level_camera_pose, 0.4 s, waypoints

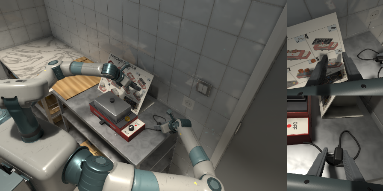R 147 951 833, -37 71 60, 85 0 52, 42. L -3 774 995, 58 71 40, 57 0 -82, 41. Base. Camera 981, 3 65 76, 100 -5 0
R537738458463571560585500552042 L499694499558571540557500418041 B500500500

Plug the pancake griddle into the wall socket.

R539737456485571569598500521037 L499694499559571540556500417041
